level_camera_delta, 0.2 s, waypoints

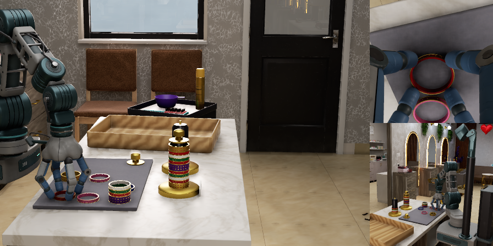R -331 572 1612, 0 100 0, 87 0 50, 56, tips 0 -37 158, 37 0 157, 0 39 158, -37 0 157. Base. Camera 1494, 0 23 97, 100 0 0

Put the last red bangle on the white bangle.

R500500500500499500484t500507498i492500498m500490497r507500498 B500500500
